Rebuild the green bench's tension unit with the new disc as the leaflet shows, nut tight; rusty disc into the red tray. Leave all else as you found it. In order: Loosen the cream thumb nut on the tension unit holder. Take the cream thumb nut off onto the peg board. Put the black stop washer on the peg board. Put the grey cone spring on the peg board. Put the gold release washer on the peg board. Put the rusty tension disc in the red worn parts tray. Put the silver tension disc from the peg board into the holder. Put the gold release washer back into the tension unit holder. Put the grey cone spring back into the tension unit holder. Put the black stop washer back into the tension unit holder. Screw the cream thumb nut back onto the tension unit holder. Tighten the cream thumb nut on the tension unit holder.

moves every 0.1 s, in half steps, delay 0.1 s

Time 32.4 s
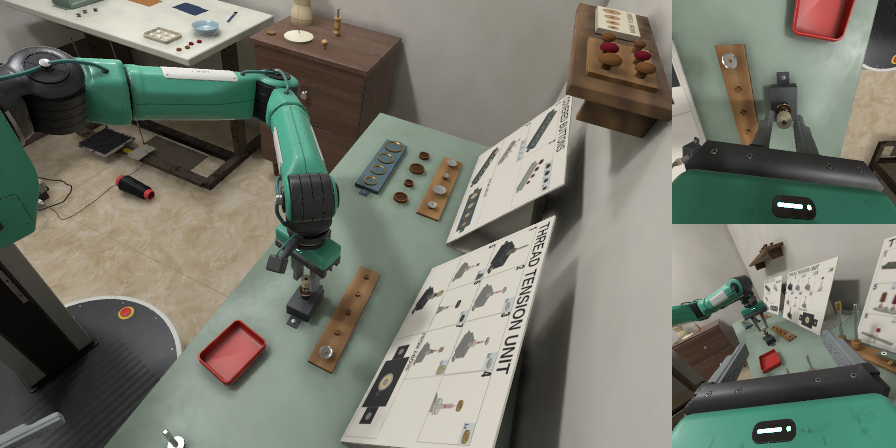C546 R446624276581507559557517420110e314639217 L503656359500600500437500578029e479608449

L498498501500618500500
L498498501499620498500
L500498500499620498500e502492499
L497496499500620500500
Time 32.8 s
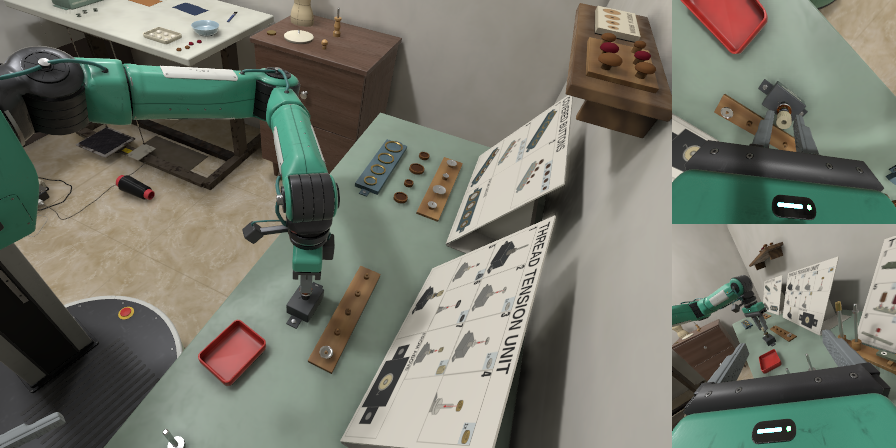C546 R446624276581507559557517420110e314639217 L503656359500600500508500600029e479608449

L497496499502618499500
L497498499500612500500
L498498501500572500500
L498498501500528500500
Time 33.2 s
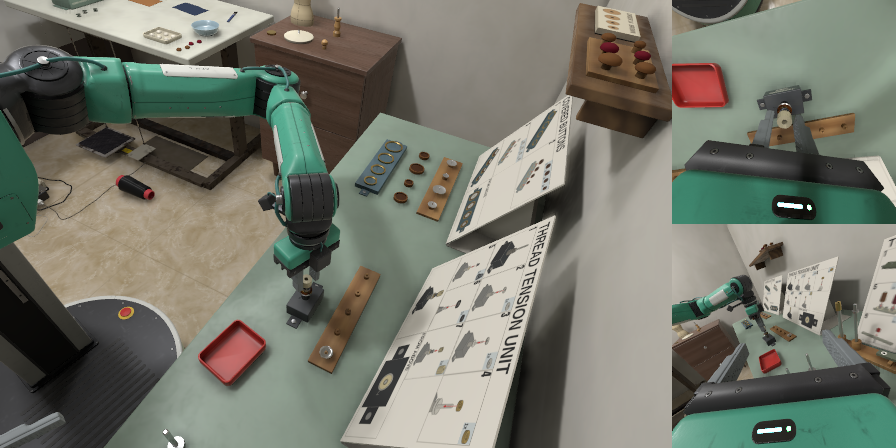C546 R446624276581507559557517420110e314639217 L503656359499600500584500554029e479606449

hold
hold
L498498501500450500471
L498498501500402500500
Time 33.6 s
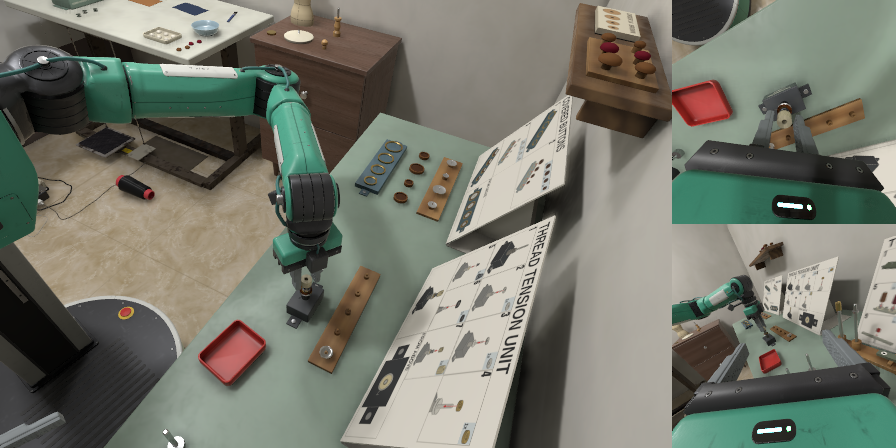C546 R446624276581507559557517420110e314639217 L503656359500600500587500549029e479606449

L498498501500384500500
L497498499500382500500
L497498499500380500500e502500496
L497498499500380500500
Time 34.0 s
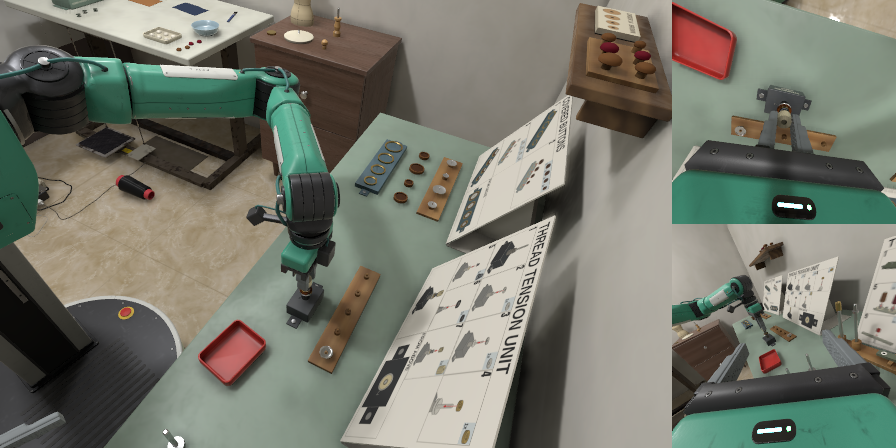C546 R446624276581507559557517420110e314639217 L503656359500600500529500596020e479608449

L497498499500380500500
L497498499500380500500
L497498499500380500500
L497498499500380500500
